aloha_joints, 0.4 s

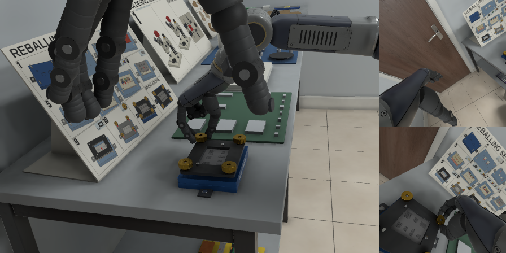R joints -4 4 -3 93 -4 -60 6, 486 -157 47, -1 -1 -100, 100 3 -1, 11, tips 6 34 122, 24 61 124, 6 59 124, -10 40 63, -21 39 57. L joints -36 76 81 135 -48 -107 -85, 362 289 303, 0 0 -100, -100 0 0, 96, tips 15 12 123, 21 -106 124, 4 -106 125, -13 -107 122, -28 -104 102. Torso joints 640. Base. Camera 272 521 390, 30 -86 -41, -95 -29 -9
[-0.636, 1.319, 1.405, 2.359, -0.829, -1.876, -1.487, 1.00, 0.015, 0.012, 0.123, 0.021, -0.106, 0.124, 0.004, -0.106, 0.125, -0.013, -0.107, 0.122, -0.028, -0.104, 0.102, -0.068, 0.062, -0.057, 1.631, -0.065, -1.054, 0.103, 0.12, 0.006, 0.034, 0.122, 0.024, 0.061, 0.124, 0.006, 0.059, 0.124, -0.010, 0.040, 0.063, -0.021, 0.039, 0.057, 0.640, 0.000, 0.000, 0.000]

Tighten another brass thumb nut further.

[-0.630, 1.319, 1.407, 2.358, -0.827, -1.877, -1.490, 1.00, 0.015, 0.012, 0.123, 0.021, -0.106, 0.124, 0.004, -0.106, 0.125, -0.013, -0.107, 0.122, -0.028, -0.104, 0.102, -0.152, 0.077, -0.105, 1.617, -0.358, -1.148, 0.622, 0.00, 0.019, 0.072, 0.103, 0.020, 0.039, 0.116, 0.005, 0.038, 0.115, -0.010, 0.040, 0.060, -0.021, 0.039, 0.054, 0.640, 0.000, 0.000, -0.001]
